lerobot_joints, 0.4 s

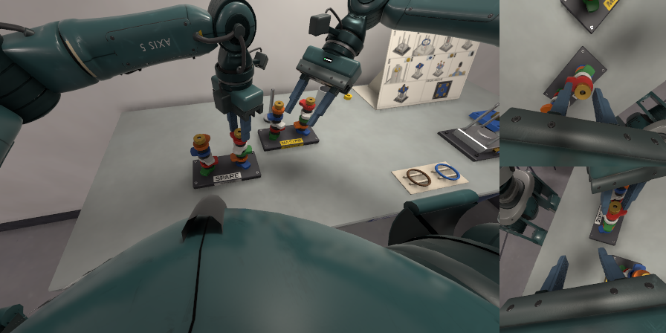R joints 120 57 -115 102 141 -82 98, 394 -192 194, -29 50 -82, 87 50 0, 54. L joints 98 6 -87 88 -82 94 21, 417 -52 147, 0 -1 -100, -88 -48 0, 37. Torso joints 358. Base. Head -11 53. Camera 102 -14 427, 58 -12 -80, -20 -98 0
{"right_j1.pos": 120.0, "right_j2.pos": 56.8, "right_j3.pos": -114.5, "right_j4.pos": 101.5, "right_j5.pos": 140.8, "right_j6.pos": -81.9, "right_j7.pos": 97.7, "right_grip.pos": 49, "left_j1.pos": 98.5, "left_j2.pos": 6.3, "left_j3.pos": -86.8, "left_j4.pos": 88.0, "left_j5.pos": -81.8, "left_j6.pos": 93.9, "left_j7.pos": 21.0, "left_grip.pos": 33, "t1.pos": 357.7, "forward.pos": 0.0, "left.pos": 0.0, "turn_left.pos": 0.0, "pan.pos": -11.4, "tilt.pos": 53.4}

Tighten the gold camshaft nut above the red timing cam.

{"right_j1.pos": 120.0, "right_j2.pos": 56.8, "right_j3.pos": -114.5, "right_j4.pos": 101.5, "right_j5.pos": 140.8, "right_j6.pos": -81.9, "right_j7.pos": 97.7, "right_grip.pos": 49, "left_j1.pos": 100.4, "left_j2.pos": 6.4, "left_j3.pos": -89.0, "left_j4.pos": 88.2, "left_j5.pos": -80.1, "left_j6.pos": 91.8, "left_j7.pos": 76.0, "left_grip.pos": 33, "t1.pos": 357.7, "forward.pos": -0.2, "left.pos": 0.0, "turn_left.pos": 0.0, "pan.pos": -11.5, "tilt.pos": 53.2}
